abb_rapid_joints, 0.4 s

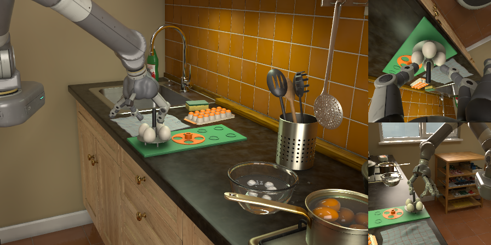R joints 67 50 75 127 -54 38 -132, 521 74 117, 18 41 -89, -91 41 1, 52, tips 0 -39 176, 30 124 157, 0 37 178, -30 124 157. Torso joints 845. Base. Camera 584 -1237 514, 4 95 -30, 100 -4 1
MoveAbsJ [67.0,49.6,75.3,127.4,-54.4,38.0,-131.6], vmax, fine, tool0;
g_MoveTo 52.1;
Set_thumb [0.0,-38.8,175.6];
Set_index [30.3,124.2,156.8];
Set_middle [0.0,36.6,178.1];
Set_ring [-30.3,123.8,157.5];
Set_torso [844.5];
Set_base [0.0,0.0,0.0];

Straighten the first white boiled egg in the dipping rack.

MoveAbsJ [45.8,39.1,67.3,117.6,-57.4,57.2,-126.8], vmax, fine, tool0;
g_MoveTo 52.5;
Set_index [30.3,124.3,156.6];
Set_middle [0.0,36.1,178.0];
Set_ring [-30.3,124.2,157.5];
Set_base [0.1,0.0,0.0];
